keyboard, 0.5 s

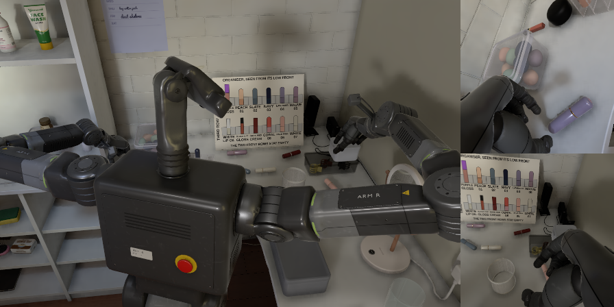R 309 578 857, -48 87 13, 26 0 97, 20, tips 15 22 124, 15 71 125, 6 44 74, -10 40 66, -21 39 60. L -430 811 1096, -16 98 13, -63 0 -78, 20, tips 15 -22 124, 15 -71 125, 7 -44 74, -10 -40 66, -22 -40 59. Base. Camera 862, 0 58 82, 100 1 0

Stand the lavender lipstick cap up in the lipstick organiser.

R> x1 L> f30 x1
